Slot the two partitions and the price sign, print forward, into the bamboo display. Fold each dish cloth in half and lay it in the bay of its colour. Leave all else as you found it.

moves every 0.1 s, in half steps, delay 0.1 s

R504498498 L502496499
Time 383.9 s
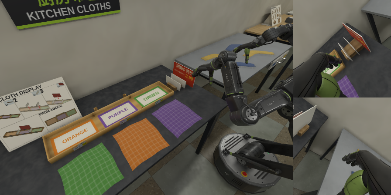C541 R670621495500600501449500586096t515488623i521606624m504606625r487607622l472604602e748582515 L592629443500600501551501414096t515512623i521394624m504394625r487393622l472396602e612623359

B500502499
B499506498
L502498499 B498512496
L501500497 B498518493
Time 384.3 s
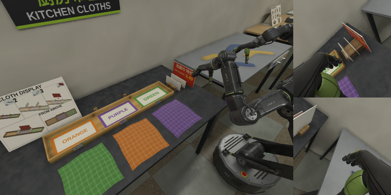C541 R670621494500600500449500586096t515488623i521606624m504606625r487607622l472604602e748582514 L591629443500600500551500414096t515512623i521394624m504394625r487393622l472396602e611622359

B497524490
B496529488
B496534487
B496539485
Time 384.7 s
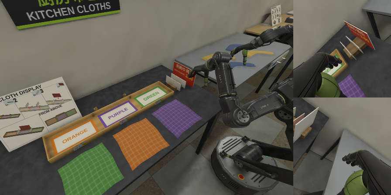C541 R663621489500600501452500588096t515488623i521606624m504606625r487607622l472604602e742582507 L583629441500600501548500412096t515512623i521394624m504394625r487393622l472396602e602623356

B495544483
B494548481
B494551480
B494554479
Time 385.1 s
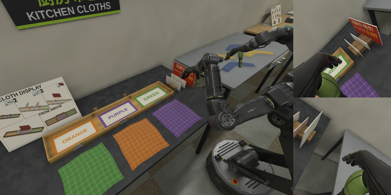C541 R652621481500600501456500590096t515488623i521606624m504606625r487607622l472604602e732582496 L569629437500600501543500410096t515512623i521394624m504394625r487393622l472396602e584623352

R503498501 B493557477
B493559476
B493560476
B493562477
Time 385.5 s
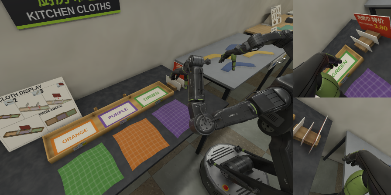C541 R637621472500600501463500593096t515488623i521606624m504606625r487607622l472604602e719582481 L552629433500600501537500407096t515512623i521394624m504394625r487393622l472396602e561623348

B493562476
B493561476
B493560476
B494559477
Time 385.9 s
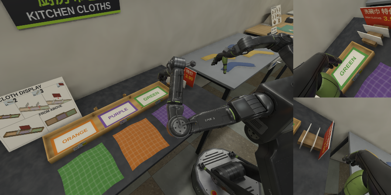C541 R619621463500600501470500595096t515488623i521606624m504606625r487607622l472604602e702582466 L532630431500600501530500405096t515512623i521394624m504394625r487393622l472396602e535622344

B494558478
B494555479
B494551479
B494547481
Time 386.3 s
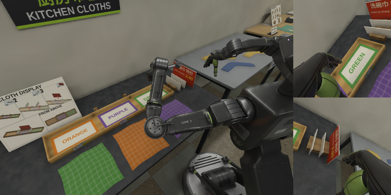C541 R603621456501600501476500597096t515488623i521606624m504606625r487607622l472604602e686582454 L513630430500600501524500403096t515512623i521394624m504394625r487393622l472396602e511622343

B494544483
B495540485
B496534486
B497529489
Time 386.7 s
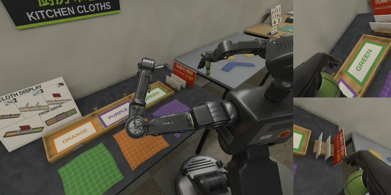C541 R591621451501600501481500598096t515488623i521606624m504606625r487607622l472604602e673582445 L500629429500600501519501402096t515512623i521394624m504394625r487393622l472396602e492622343

B497524491
B498518493
B499512495
B499506497
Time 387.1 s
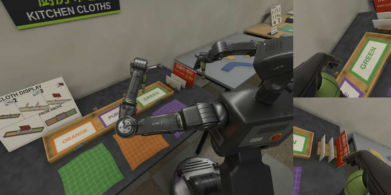C541 R585621450501600501483500599096t515488623i521606624m504606625r487607622l472604602e665582440 L493630430500600501516500401096t515512623i521394624m504394625r487393622l472396602e482622344

hold
hold
hold
hold
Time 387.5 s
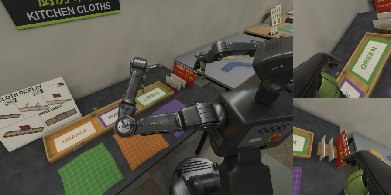C541 R585621449500600500484500599096t515488623i521606624m504606625r487607622l472604602e664582439 L493629430500600501516501401096t515512623i521394624m504394625r487393622l472396602e480622344

hold
hold
hold
hold
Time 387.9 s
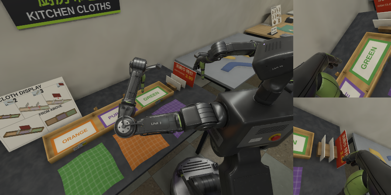C541 R584621449501600500484500599096t515488623i521606624m504606625r487607622l472604602e664582439 L493630430500600500516500401096t515512623i521394624m504394625r487393622l472396602e480623344

R520502500t500506501i500494501m500493500r500493500l500495503e516490497 L517502512502506504500t500494501i500506501m500507500r500507500l500505503
R536506501500498500500t500512501i500488501m500488500r500488500l500491505e537482494 L531508528503514507500t500489501i500512501m500512500r500512500l500509505e496484506
R554508502500496500500t500513501i500486501m500488500r500488500l500491504e555492494 L545514539508520512500t500487501i500514501m500512500r500512500l501509504e502512532
R565510503500494500500t500512500i500489500m500488500r500488500l501490504 L557518551509524514500t500488500i500511500m500512500r500512500l501510504e506546557
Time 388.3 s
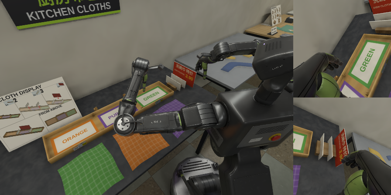C541 R589622450501600501483499599084t515497624i521596626m504597625r488597622l472598606e668580438 L496631434497600502509502400085t515504624i521404626m504403625r487403622l472402606e480620345

R575512505500494500500t500512500i500489500m500488500r500488500l501492503 L565522560509528515500t500488500i500511500m500512500r500512500l500508503
R580514507498496501500t500511500i500490500m500488500r500489500l500490502 L570522565510530517500t500488500i500511500m500512500r500512500l500516502
R584516505498494501500i500497500m500498500r500495500l500494501 L572526566510532517500t500488500i500511500m500512500r500512500l500514501
R586514504500494500500t501522497i500490499m500495499r500497500l500496500 L572526566513532518500t500489500i500512500m500512500r500512500l500510499
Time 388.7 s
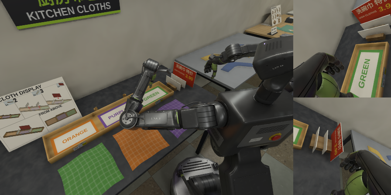C541 R605626451500600500479500598056t515511624i521582626m504583625r488583622l473585610e685583437 L510636448486598511487509401055t515489624i521419626m504418625r488418622l473419610e483630360

R586514504500494500500t500506500i500496500m500497500 L572528566513534518500t500490500i500511500m500511500r500511500l500507499
R583514503500494500500t501518497i500488499m500491499 L572526564511532519500t500492500i500506500m500505500r500505500l500504500
R584514505500494500500t499490501i500504500m500500501r500499500 L570526565510532517500t500497500i500503500m500504500r500504500l500503500
R584514505500494500500i500505500m500502500 L570526565512532516500t500501500i500502500m500501500
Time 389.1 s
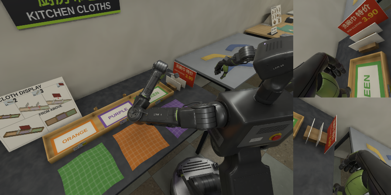C541 R623629452500600500474500597033t516527623i521573625m504577625r488581622l473583610e704589432 L525642463477594523462513409032t515477625i521430626m504429625r488429622l472427609e489638375

R584514505500496500500 L570528565513534518500t500495499i500505499m500503499l500501500
R584514505500496500500m500501500 L570526565511534519500t500499500i500501500m500501500
R584514505500494500500 L570528565511532519500t500498500i500499500
R584516505500494500500 L570526565512532516500
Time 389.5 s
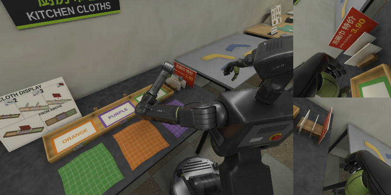C541 R641632454500600501471499596051t514514624i521580625m504580625r488581622l473583610e722597420 L540648478471588537438513422027t515475624i521433625m504432625r488431622l472428609e498643387

R584514505500494500500 L568528565512532516500
R582514506500494500500 L565528564512532516500
R571512505500496500500 L551530549509526514500
R554508503500496500500 L531534528506516508500
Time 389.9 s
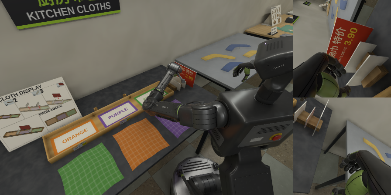C541 R660636456500600500466500594051t514514624i521580625m504580625r488581622l473583610e736604404 L554655493471581551421509440028t515475624i521431625m504431625r488431622l472428609e508646398

R533504500 L512528512503508503500
hold
R501498497 L497500499
hold
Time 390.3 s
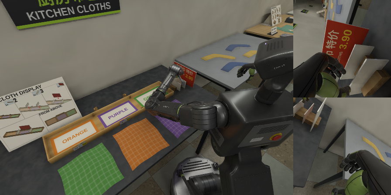C541 R666637456500600500465500594051t514514624i521580625m504580625r488581622l473583610e740606396 L558659496471579554417508444028t515475624i521431625m504431625r488431622l472428609e511648400

R499498498
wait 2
R497496497 L496496495
R496494495
L498496496
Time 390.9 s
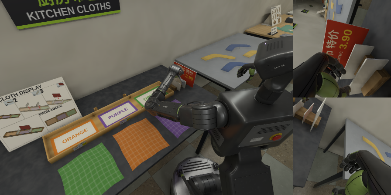C541 R666637456500600500465500594051t514514624i521580625m504580625r488581622l473583610e740606396 L557659496471579554417508444028t515475624i521431625m504431625r488431622l472428609e511648399

hold
R499498498
L499500498
L500512500
L500526500
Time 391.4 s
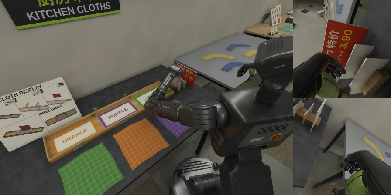C541 R666637456500600500465500594051t514514624i521580625m504580625r488581622l473583610e740606396 L557659496471579554417508444028t515475624i521431625m504431625r488431622l472428609e511648399

L500538500
L500542500
L499538498
L499528498
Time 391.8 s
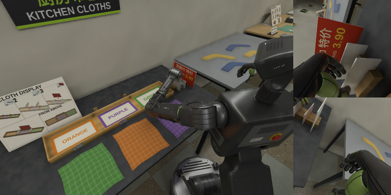C541 R666637456500600500465500594051t514514624i521580625m504580625r488581622l473583610e740606396 L557667496471579554417508444028t515475624i521431625m504431625r488431622l472428609e511651398

L499514498
L499504498
R499498498
hold
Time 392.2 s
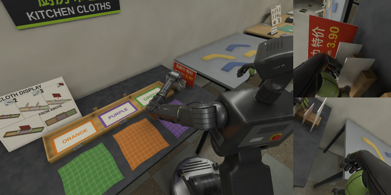C541 R666637456500600500465500594051t514514624i521580625m504580625r488581622l473583610e740606396 L558671496471579554417508444028t515475624i521431625m504431625r488431622l472428609e512653397

Lt500495500i500505500m500505500r500505500l500505500
hold
Li500506500m500505500r500505500l500505500
Lt500496500i500506500m500505500r500505500l500505500
Lt500496500i500506500m500505500r500505500l500505500
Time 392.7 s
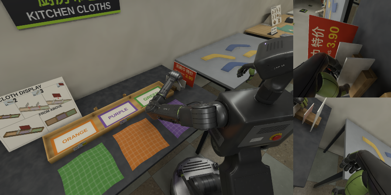C541 R666637456500600500465500594051t514514624i521580625m504580625r488581622l473583610e740606396 L557671496471579554417508444018t515470624i521437626m504437625r488436622l472434609e512653397

Lt500496500i500506500m500505500r500505500l500505500
Lt500496500i500506500m500505500r500505500l500505500
Lt500496500i500506500m500505500r500505500l500505500
Lt500496500i500506500m500506500r500505500l501505500
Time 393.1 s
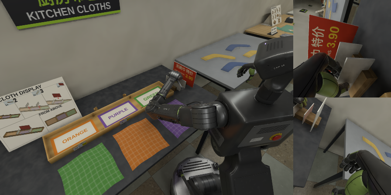C541 R666637456500600500465500594051t514514624i521580625m504580625r488581622l473583610e740606396 L557671496471579554417508444006t515465624i521445626m504443626r488443622l472441609e512652397

Lt500495500m500506500r500505500l501506500
Lt500498499i500503499m500501499r500507500l500508500
Lt501491497i499506498m500501499
Lt501484493i499508496m500502497r500503499
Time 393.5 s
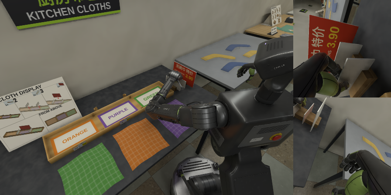C541 R666637456500600500465500594051t514514624i521580625m504580625r488581622l473583610e740606396 L557671496471579554417508444001t515464625i521448626m504448625r487449622l472449610e512652397

Lt502480492i499510496m500503498r501504498
hold
Lt502481493i499510496m500504499
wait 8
L499494498
L499480498
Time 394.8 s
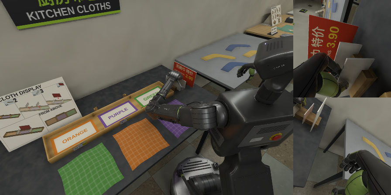C541 R666637456500600500465500594051t514514624i521580625m504580625r488581622l473583610e740606396 L557671496471579554417508444000t515463624i520449625m504449625r487449622l472451609e512652397

L498458496
L495434494
L483424486
L453446465
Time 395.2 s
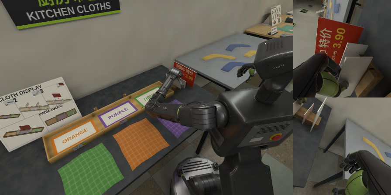C541 R666637456500600500465500594051t514514624i521580625m504580625r488581622l473583610e740606396 L557663496471579554417508444000t516462624i520448626m504449625r488451622l472451609e511649398

L423476443501502502500
L409492432t500482493i500513495
L409494432
L409496432
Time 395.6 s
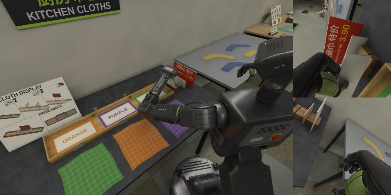C541 R666637456500600500465500594051t514514624i521580625m504580625r488581622l473583610e740606396 L543656486471579554417508445000t516462624i521447626m504449625r488451622l472451609e499645388

L410496434498502501500
L410496434
L412496433
L412496433498502501500
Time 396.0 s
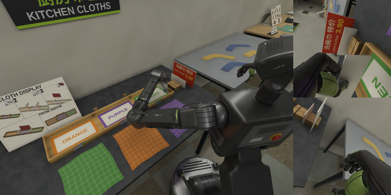C541 R666637456500600500465500594051t514514624i521580625m504580625r488581622l473583610e740606396 L523655471472579554416507446000t516462624i522448626m504449625r488451622l472451609e487639368

L412496433
L412496435
L414496434498502501500
L414494434
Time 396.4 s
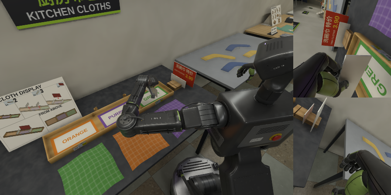C541 R665637456500600500465500594051t514514624i521580625m504580625r488581622l473583610e740606396 L504655457472579554416507446000t516462624i522448626m504449625r488451622l472451609e480623347

L412494435500502500500e509382443
L411494436
L411492436
L412494433498502501500
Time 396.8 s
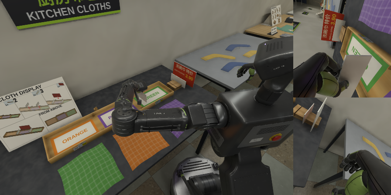C541 R665637456500600500465500594051t514514624i521580625m504580625r488581622l473583610e740607396 L485654443472579554415506447000t516462624i522448626m504449625r488451622l472451609e481600334

L412496435
L412496435e507508468
L414496434498502501500e504522471
L412494435e502522481
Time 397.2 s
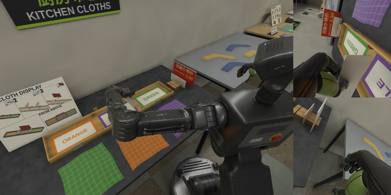C541 R665637456500600500465500594051t514514624i521580625m504580625r488581622l473583610e740606396 L465654429472579554415506447000t516462624i522448626m504449625r488451622l472451609e484597326

L413496437t499483494e500518491
L415496436499502503500e497518499
L415496436e494522507
L413498437e489522523
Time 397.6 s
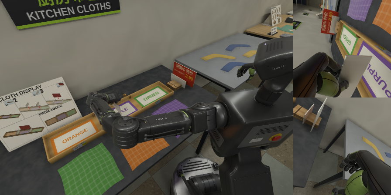C541 R665637456500600500465499594051t514514624i521580625m504580625r488581622l473583610e740606396 L446653414472579555414506449000t516462624i522448626m504449625r488451622l472451609e484601323

L414500438
L420510442498500501500
L436522453
L463532473
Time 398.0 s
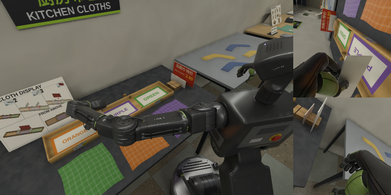C541 R665637456500600500465500594051t514514624i521580625m504580625r488581622l473583610e740607396 L427654401472579555414505449000t516462624i522448626m504449625r488451622l472451609e481607330

L487532491
L499518498
L503504501498500501500
L503498501
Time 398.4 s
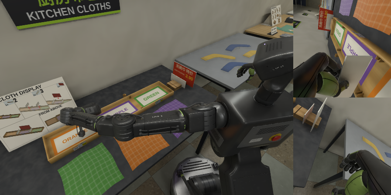C541 R665637456500600500465500594051t514514624i521580625m504580625r488581622l473583610e740607396 L422660397472579555414505449000t516462624i522448626m504449625r488451622l472451609e480610336

hold
hold
L503502501500500504500
L503504503501502506500
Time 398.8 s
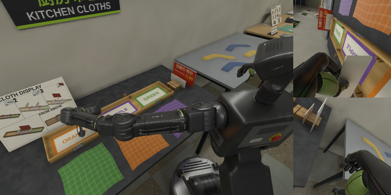C541 R665637456500600500465500594051t514514624i521580625m504580625r488581622l473583610e740607396 L422660397472579554414504449000t516462624i522448626m504449625r488451622l472451609e480610336

L503506505503502507500
L503508505503502507500
L501510502501502506500
L503512501
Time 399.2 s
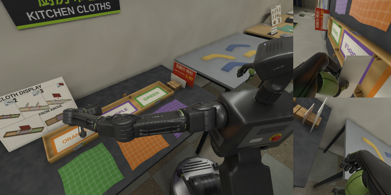C541 R665637456500600500465500594051t514514624i521580625m504580625r488581622l473583610e740607396 L422662398469577556413500451000t516462624i522448626m504449625r488451622l472451609e480610334

L504514500501500502500
L505512497
L505508496499500498500
L504506498497500497500
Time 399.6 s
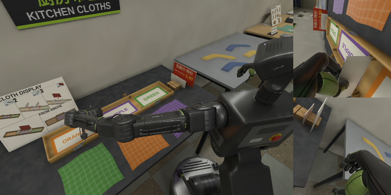C541 R665637456500600500465500594051t514514624i521580625m504580625r488581622l473583610e740607396 L422665397468576556413500451000t516463624i522448626m504449625r488451622l472451609e481610334

L501506502494500496500
L500506504494500496500
L500510504494500496500
L502512504496500495500
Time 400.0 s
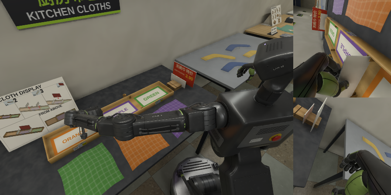C541 R665637456500600500465500594051t514514624i521580625m504580625r488581622l473583610e740607396 L422668398470579553413500451000t516463624i522448626m504449625r488451622l472451609e480611337

L502516504
L501518502
L501516502
L503512501
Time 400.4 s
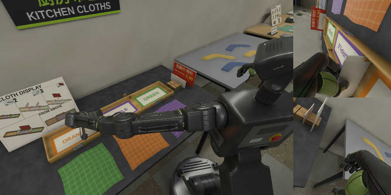C541 R665637456500600500465500594051t514514624i521580625m504580625r488581622l473583610e740607396 L422672398472581552413501451000t516463624i522449626m504449625r488451622l472451609e480614340

L503506501
hold
hold
L500498500500500500500
hold
